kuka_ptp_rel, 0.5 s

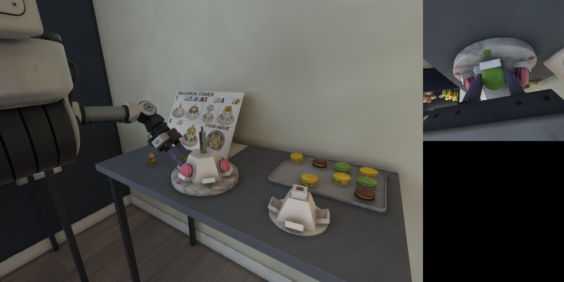R joints -73 86 98 98 57 66 -108, 720 71 911, 3 -63 -77, 100 5 0, 47. Torso joints 683. Base. Camera 104 -311 1225, 87 38 -32, 39 -92 -5

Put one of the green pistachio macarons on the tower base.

PTP_REL {A1 0.20, A2 -0.37, A3 0.22, A4 -0.76, A5 -0.23, A6 0.36, A7 0.47}
GRIP(61.7)
